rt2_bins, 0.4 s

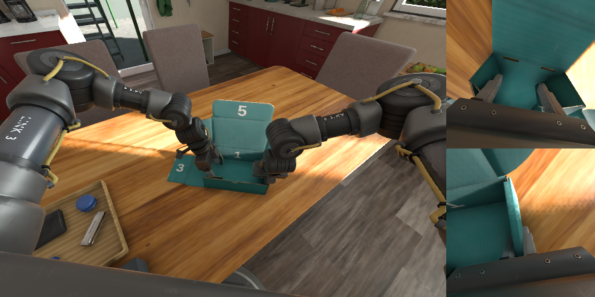R 499 -112 779, 36 0 -93, 2 -100 1, 10. L 494 81 798, 1 -34 -94, 100 2 0, 75. Base. Camera 125 9 1344, 66 8 -75, 11 -99 0

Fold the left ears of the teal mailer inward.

0 128 128 128 128 128 128 255 128 122 128 129 128 128 15 128 128 128
